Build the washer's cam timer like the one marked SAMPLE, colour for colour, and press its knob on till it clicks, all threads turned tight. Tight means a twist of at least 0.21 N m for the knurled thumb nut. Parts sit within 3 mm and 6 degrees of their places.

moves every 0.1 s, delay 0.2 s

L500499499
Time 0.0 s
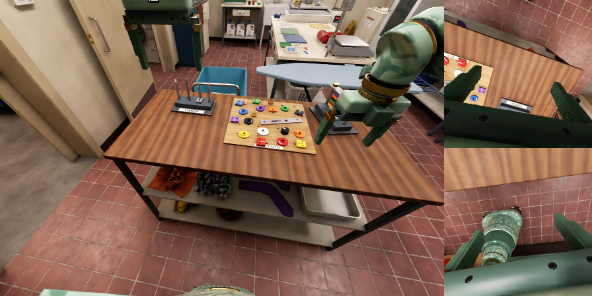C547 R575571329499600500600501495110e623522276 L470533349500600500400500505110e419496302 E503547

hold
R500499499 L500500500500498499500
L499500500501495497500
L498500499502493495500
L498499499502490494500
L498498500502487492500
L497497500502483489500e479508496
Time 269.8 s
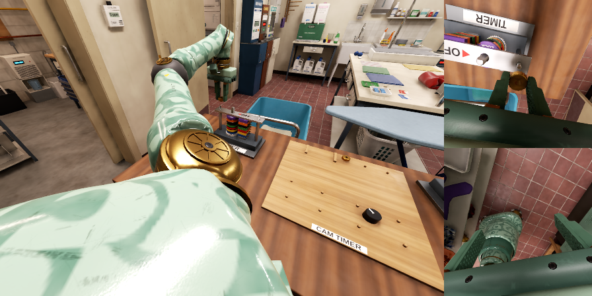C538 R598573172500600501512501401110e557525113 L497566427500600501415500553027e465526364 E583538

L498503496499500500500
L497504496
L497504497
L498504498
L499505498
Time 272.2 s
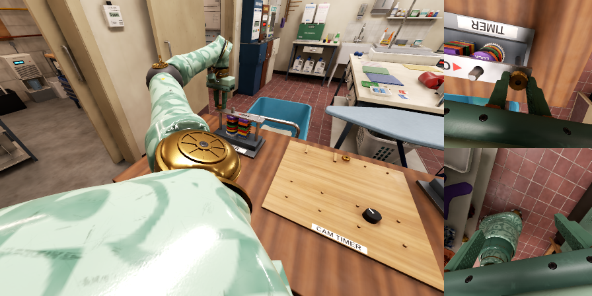C538 R598573172500600501512501401110e558525113 L496574425500600499419500558027e462529363 E583538

L500502500500555499500
L500501500499556499500
L500501500499556499500
L500501500500556499500
L500501500500556499500
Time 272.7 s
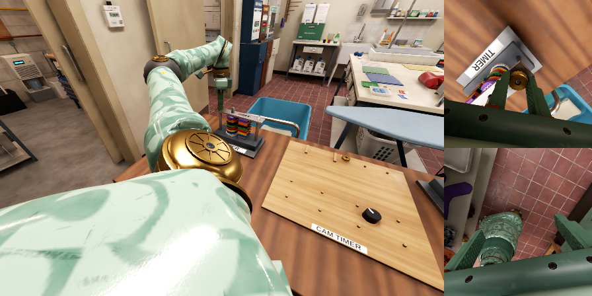C538 R598573172500600501512501401110e558525113 L496574425500600499502501600027e461525363 E583538

L500501500499555499500
L500502500500556499500
L500502501500556499500
L500501501500556499500
L500501501500555499500
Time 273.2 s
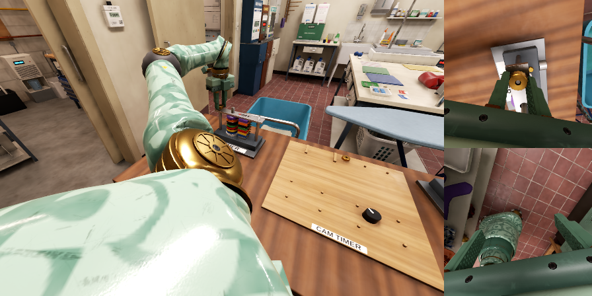C538 R598573172500600501512501401110e558525113 L496574425500600499586500551027e462521362 E583538

L500501501500555499500
L500501501500556499500
L500501501499556498500
L500501501499556498500
L500501501500556498500
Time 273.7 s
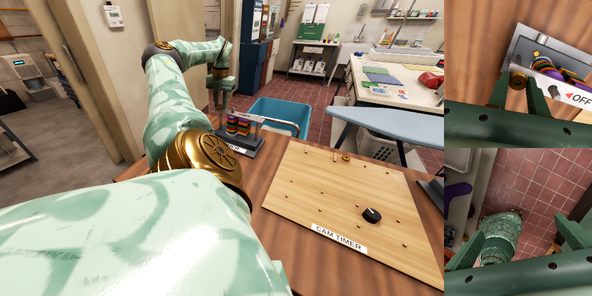C538 R598573172500600501512501401110e558525113 L496574425499600500589501454027e463517362 E583538

L500501501500556499500
L500501500499555499500
L501501500499555499500
L501501500499556499500
L500501500499556499500
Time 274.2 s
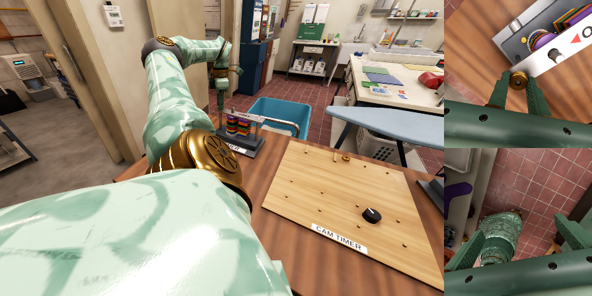C538 R598573172500600501512501401110e558525113 L496574425500600500509500400027e464515361 E583538

L500501500499556499500
L500501500499556499500
L500502500499550499500
L500502500499531499500
hold
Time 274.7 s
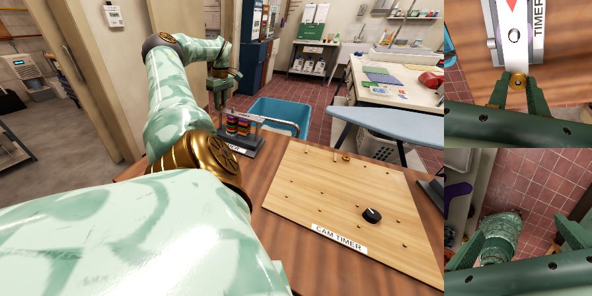C538 R598573172500600501512501401110e558525113 L496574425500600499420499440027e464513361 E583538

L500502500500502500500
hold
hold
L500500500500500500500
hold
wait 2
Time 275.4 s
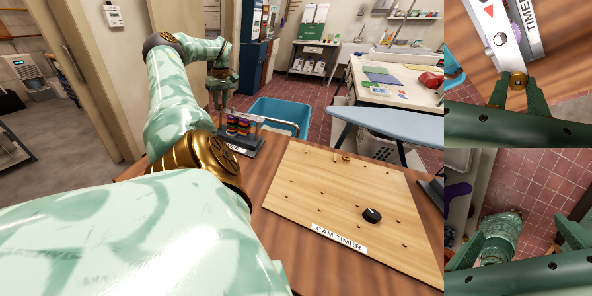C538 R598573172500600501512501401110e558525113 L496574425500600499410499456027e465513361 E583538

L500500500500500500510
hold
L499500500500496500500
L499500500500476500500
L499501500500454500500
L499501500500443501500
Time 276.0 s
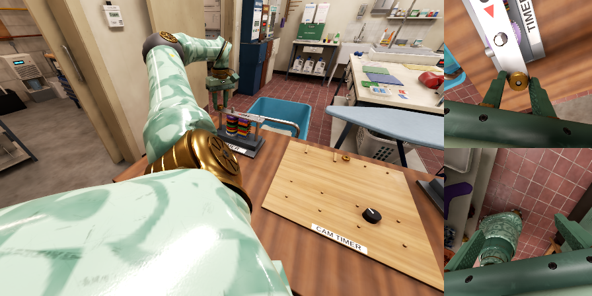C538 R598573172500600501512501401110e557525113 L496574425500600499411499454037e465513361 E583538

L500500499500440501500e499502501
L500499499500439501500
L500499500501439501500
L499500500501439501500
L500500500500439501500e499503500
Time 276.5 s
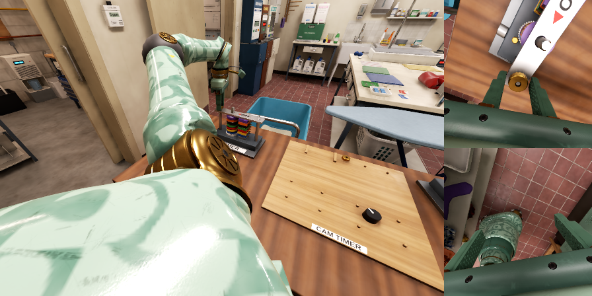C538 R598573172500600501512501401110e557525113 L496574425500600499487499401037e465513361 E583538

L500499500500439501500
L500499500500439501500
L499500500500440501500
L499500500500440501500e498503500
L500500499500439501500
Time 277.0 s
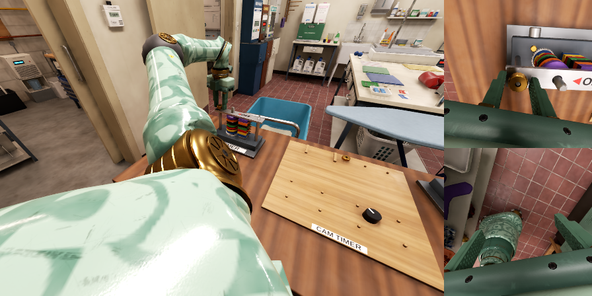C538 R598573172500600501512501401110e557525113 L496574425500600499583500444037e464513361 E583538

L500500499500439501500
L500500500500439501500
L500499500500440501500e499503500
L500499500500439501500
L500500500500439501500
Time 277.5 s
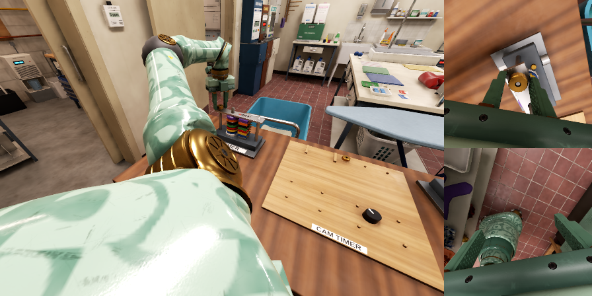C538 R598574172499600501512501401110e558525113 L496574425500600499587500549037e464514361 E583538

L500500500500439501500
L500500499500440501500e498503500
L499499499500440501500
L499500500500442501463
L499500500500461501500
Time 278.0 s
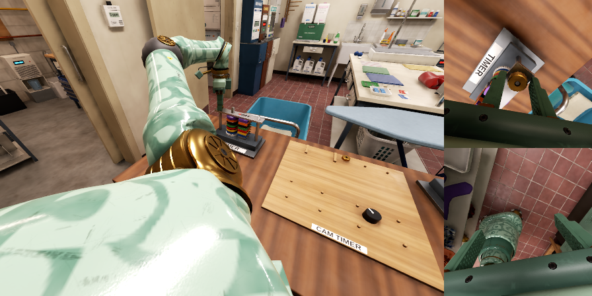C538 R598573172500600501512501401110e557525113 L496574425500600499496501600037e464515361 E583538

L500500500500484501500
hold
L500500500500503500500
L500500500500523499500
L500500500500545499500e499501500
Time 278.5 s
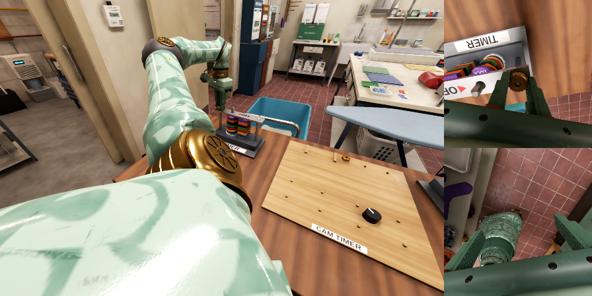C538 R598573172500600501512501401110e557525113 L496574425500600499443501582027e464515361 E583538

L500500500500558499500
L500500500500561499500
L500500500500561499500
L500500500499561499500
L500500500499562499500e500501500
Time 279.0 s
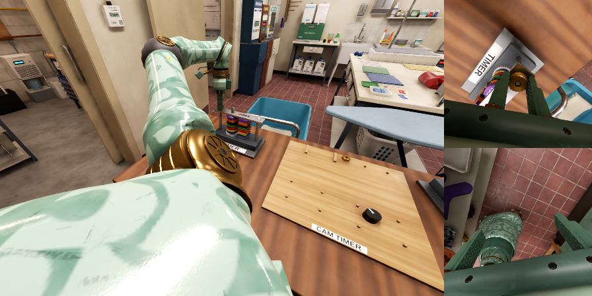C538 R598573172500600501512501401110e558525113 L496574425500600499516501599027e464515361 E583538

L500500500500561499500
L500500500500561499500
L500500500499561498500
L500500500499561498500
L500500500500562498500e499501500
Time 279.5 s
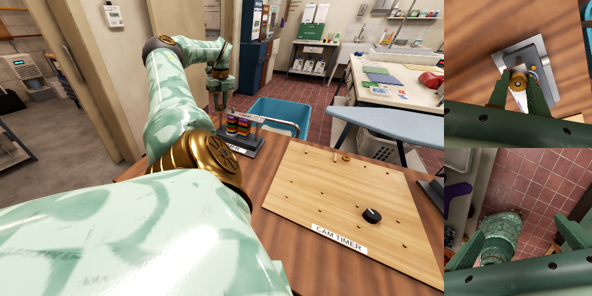C538 R598574172500600501512501401110e558525113 L496574425499600499595501530027e464514361 E583538

L500500500500562498500
L499500500500561498500
L499500500499561499500
L499500500499561499500e500501500
L499500500499561499500
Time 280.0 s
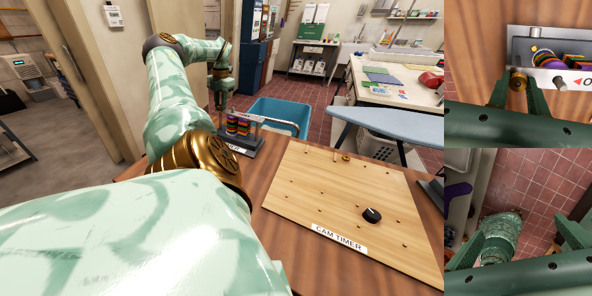C538 R598573172500600501512501401110e557525113 L496574425500600500569500428026e464513361 E583538

L499500500499562498500
L499500500499562499500
L499500500499561499500e501501501
L499500500500561499500
L499500500500559499500
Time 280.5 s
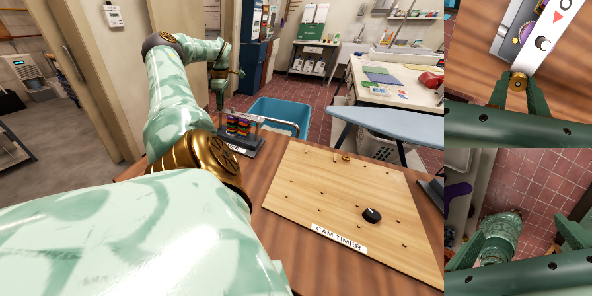C538 R598573172500600501512501401110e557525113 L496574425500600499465499406026e465513361 E583538

L499500500500539500500
L499500500500516500500
hold
hold
L499500500500499500510
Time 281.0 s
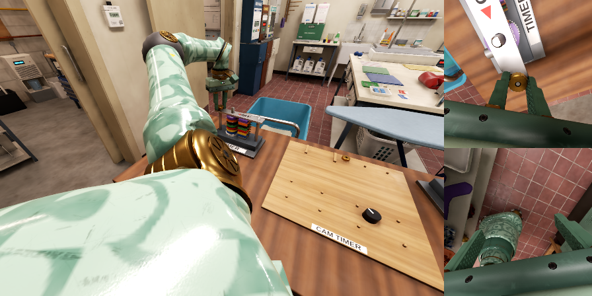C538 R598574172499600501512501401110e557525113 L496574425500600499409499459026e465513361 E583538

hold
L499500500500500500500
hold
L500499500500497500500
L500499500500478500500
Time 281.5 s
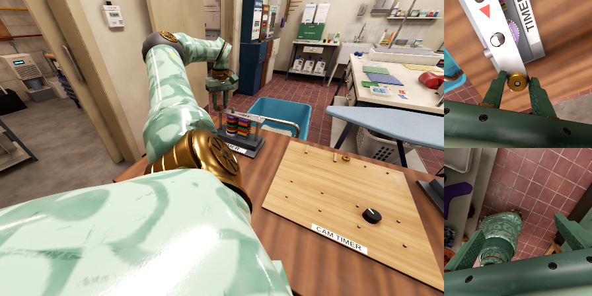C538 R598574172500600501512501401110e558525113 L496575425500600499409499459036e465513361 E583538

L500500500500455500500e499504501
L500500500500442501500
L500500500500439501500
L500499500500439501500
L499499500501439501500e498502501
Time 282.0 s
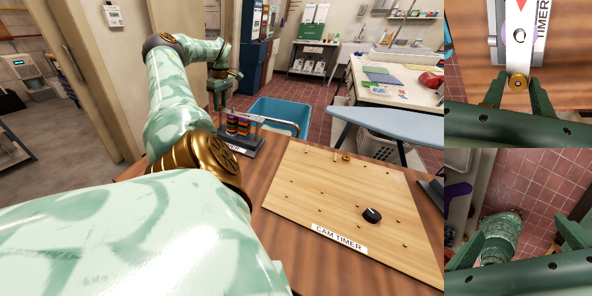C538 R598573172500600501512501401110e557525113 L496574425500600499443499418036e465513361 E583538

L500499500501439501500
L500500500500439501500
L500500499500439501500
L500500499500439501500e498502500
L499500500500439501500
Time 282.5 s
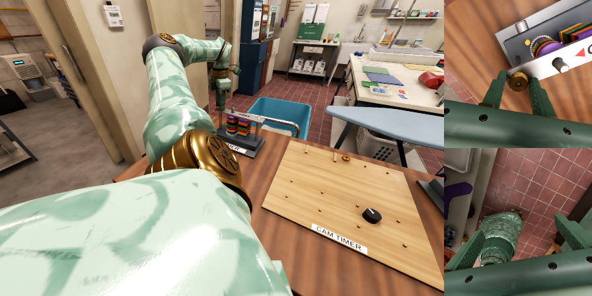C538 R598573172500600501512501401110e558525113 L496574425500600499548499412036e465513361 E583538

L499500500500439501500
L500500500500439501500
L500499500501439501500e498502500
L500499500501439501500
L500500499500439501500
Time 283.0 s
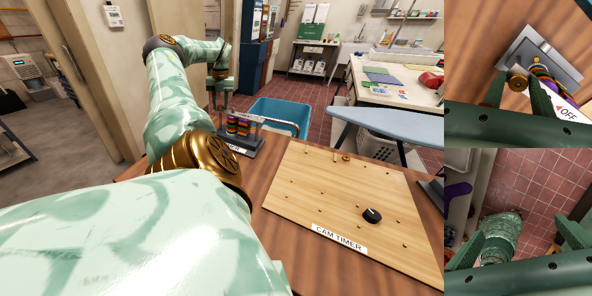C538 R598574172499600501512501401110e558525113 L496575425500600499600500504036e464514361 E583538

L500499500500439501500
L500499500500439501500e500503501
L499500500500439501500
L499500500500439501500
L500500499500439501500
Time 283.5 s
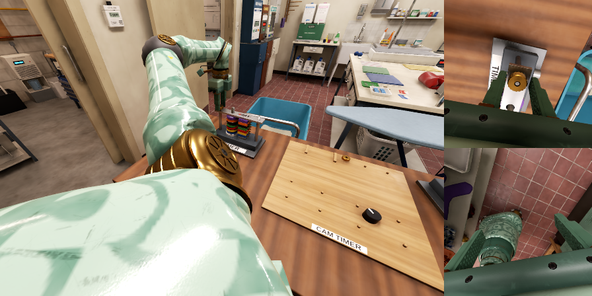C538 R598573172500600501512501401110e557525113 L496574425500600499541501591036e464515361 E583538

L500499499500442501463e498505501
L500499500500461500500
L500500500500484500500
hold
L500500500500503500500
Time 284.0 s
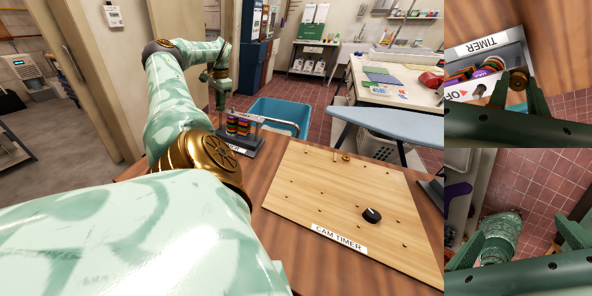C538 R598573172500600501512501401110e557525113 L496574425500600499446501584026e463516361 E583538

L500500500500523499500
L500500500500546499500
L500500500500558499500
L500500500500560499500
L500500500500561499500
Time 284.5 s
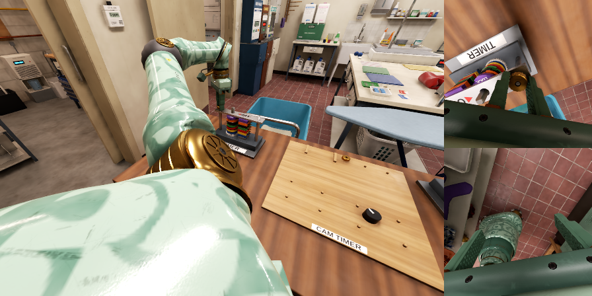C538 R598573172500600501512501401110e558525113 L496574425500600499474501597026e463516361 E583538

L500500500499561499500e501501500
L500500500499562499500
L500500500500561499500
L500500500500561499500
L500500500500562499500
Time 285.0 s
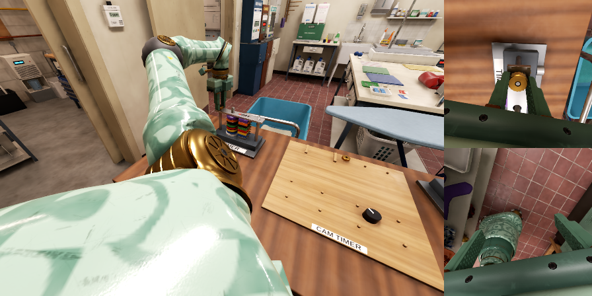C538 R598573172500600501512501401110e558525113 L496574425500600499574501567026e464515361 E583538

L500500500499562498500e499502500
L500500500499561498500
L500500500500561498500
L500500500500561498500
L500500500499561498500
